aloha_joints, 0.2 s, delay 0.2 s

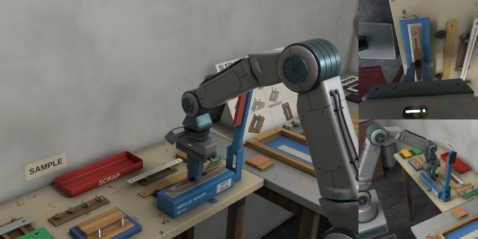R joints -5 21 1 105 -1 54 88, 537 44 77, 0 0 -100, 99 13 0, 17. Torso joints 383. Camera -312 742 727, 73 -55 -40, -59 -81 3
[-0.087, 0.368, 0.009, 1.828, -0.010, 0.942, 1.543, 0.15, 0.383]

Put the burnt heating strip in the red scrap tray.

[-0.088, 0.353, 0.008, 1.811, -0.010, 0.975, 1.542, 0.00, 0.383]
